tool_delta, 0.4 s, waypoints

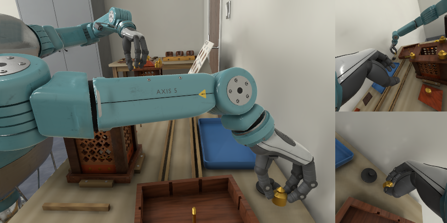R 187 286 326, 0 100 0, 100 0 -8, 17, tips 15 31 124, 24 63 125, 7 64 125. L -112 96 719, -1 93 -37, -69 26 68, 29, tips 15 -25 125, 24 -69 125, 6 -69 125. Base. Camera 1153, -2 34 94, 100 5 0

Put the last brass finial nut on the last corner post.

R500500480500500500486t502516495i498492497m500493497 L500500500500500500500t500500500i500500500m500501500 B500500500
